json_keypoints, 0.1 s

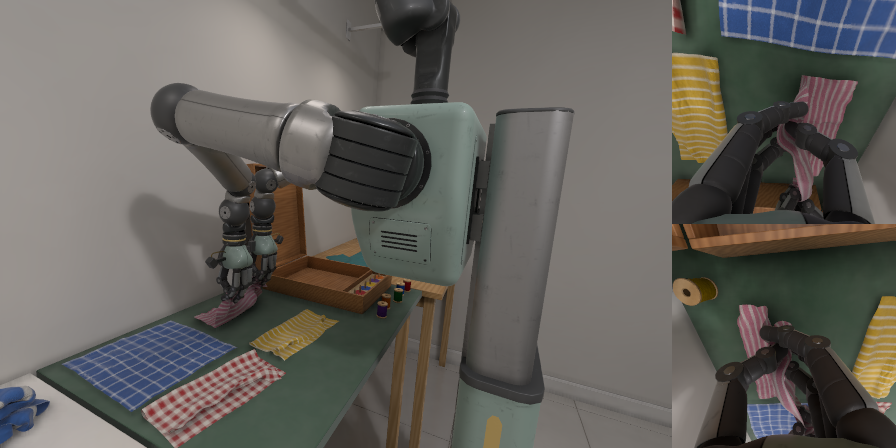R 569 -157 82, 0 0 -100, -100 -2 0, 0, tips 0 -4 139, 23 -16 138, 0 8 149, -23 -11 141. L 531 -4 84, 0 0 -100, 100 2 0, 0, tips 0 10 140, 23 15 138, 0 -4 148, -23 13 140. Base. Camera -90 622 437, 45 -88 -16, -88 -47 5
{"right": {"points": [568.6, -157.6, 202.4, 578.7, -156.9, 82.4, 558.7, -157.4, 82.3], "thumb": [0.0, -4.4, 139.3], "index": [23.0, -15.5, 138.0], "middle": [0.0, 7.9, 149.1], "ring": [-23.0, -11.1, 140.8]}, "left": {"points": [531.7, -3.6, 203.7, 541.2, -3.7, 83.7, 521.2, -4.1, 83.8], "thumb": [0.0, 9.8, 140.2], "index": [23.0, 15.5, 137.7], "middle": [0.0, -4.0, 147.8], "ring": [-23.0, 12.8, 140.3]}, "base": [0.0, 0.0, 0.000]}

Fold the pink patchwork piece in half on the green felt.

{"right": {"points": [544.6, -158.9, 183.4, 554.8, -158.2, 63.4, 534.8, -158.6, 63.4], "thumb": [0.0, 12.8, 127.7], "index": [23.0, -15.1, 137.6], "middle": [0.0, -17.7, 136.0], "ring": [-23.0, -16.1, 137.6]}, "left": {"points": [513.8, -1.9, 183.9, 523.2, -1.9, 63.9, 503.2, -2.3, 64.0], "thumb": [0.0, -8.0, 129.8], "index": [23.0, 15.5, 137.6], "middle": [0.0, 17.9, 136.4], "ring": [-23.0, 16.4, 137.8]}}
